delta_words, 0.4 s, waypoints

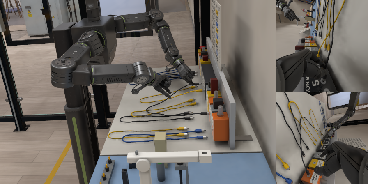R 80 550 1299, 64 76 -4, 11 -3 99, 20, tips 13 17 105, 13 62 106, 5 37 62, -8 34 55, -18 32 50. L 234 653 1662, 64 76 -9, 11 3 99, 0, tips 15 -31 105, 17 -45 106, 5 -38 53, -9 -36 47, -18 -35 43. Base. Camera 721, -4 38 93, 100 10 0

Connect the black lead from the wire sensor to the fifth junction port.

R right 0 close 1t500499500i500500500m500500500l500500500 L right 8 up 1 near 2 tipaway 0t500485495i498514494m500500500r500500500l500501500
